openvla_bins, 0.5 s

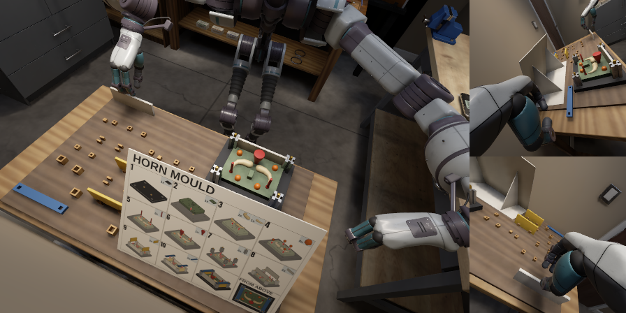R -343 -235 799, -16 61 78, -37 69 -62, 20, tips 21 38 153, 33 78 155, 9 78 155. L 299 201 564, -26 54 80, 96 6 27, 8, tips 24 -38 133, 26 -79 135, 9 -54 93. Base. Camera 1494, 13 -55 -82

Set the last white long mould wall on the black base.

112 130 142 128 128 126 44 128 128 128 128 128 128 128 128 128 128 128 128 128 128 128 18 128 128 128 128 128 128 128 128 128 128 128 128
